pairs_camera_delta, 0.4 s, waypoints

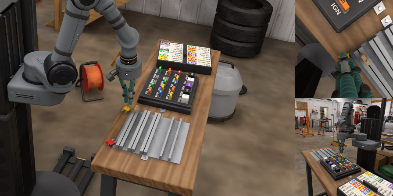R -75 9 1571, -2 77 64, 99 11 -10, 10. Base. Camera 927, 11 -83 -55

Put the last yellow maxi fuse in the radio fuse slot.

position x=-3 y=+22 z=+16 rotation rx=-0.1 ry=-0.6 rz=+0.1 | base forward=+0 left=+0 turn_left=+0.0
